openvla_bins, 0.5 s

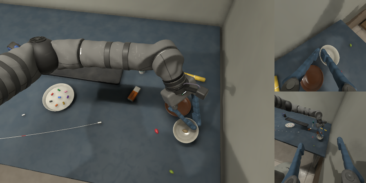R 121 266 289, 3 -58 82, 91 -32 -25, 124. L 183 103 682, 44 76 47, -80 57 -17, 3. Camera 707, -3 -50 -87

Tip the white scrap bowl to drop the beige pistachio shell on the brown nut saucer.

128 128 128 128 128 128 255 133 97 129 183 168 145 0
